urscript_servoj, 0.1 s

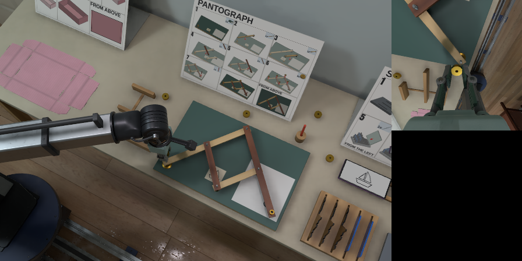R joints -35 92 146 142 0 -92 -160, 663 428 96, 0 0 -100, 26 -97 0, 22. Torso joints 605. Base. Camera 997 123 1239, -23 33 -92, 88 47 -5
servoj([-0.6085, 1.6089, 0.146, 0.142, 0.0036, -1.6095, -2.7964])
rq_move(196)
set_torso([0.605])
set_base([0.000, 0.000, 0.0000])

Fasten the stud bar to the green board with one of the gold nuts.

servoj([-0.5962, 1.6064, 0.144, 0.140, -0.0045, -1.6066, -2.8767])
rq_move(254)
